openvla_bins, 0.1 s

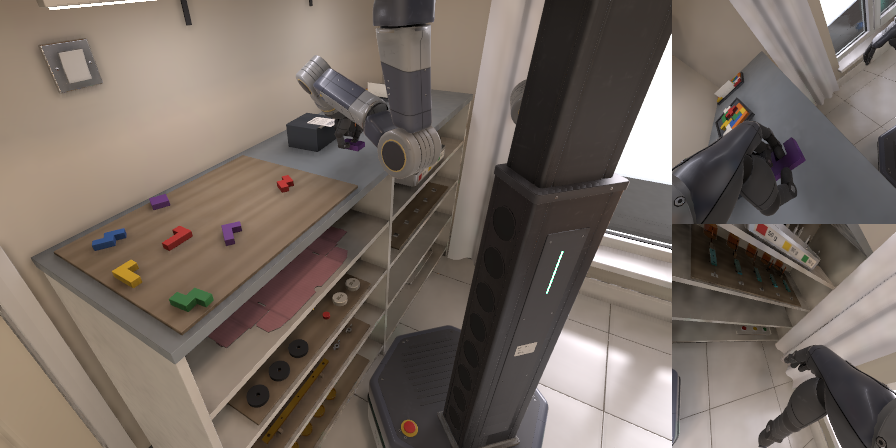R 628 28 1172, 4 83 55, -23 -53 82, 96, tips 15 -12 123, 21 106 124, 4 106 125, -13 107 122, -28 104 102. L 38 -211 1033, 4 83 56, -57 48 -67, 7, tips 18 -31 107, 18 -61 108, 7 -45 63, -10 -43 55, -22 -42 51. Base. Camera 1327, -4 -83 -56

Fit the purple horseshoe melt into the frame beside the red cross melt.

128 128 128 128 128 128 255 128 128 128 128 128 128 128 128 128 128 128 128 128 128 128 128 128 128 128 128 128 0 128 128 128 128 128 128 128 128 128 128 128 128 128 128 128 130 125 128
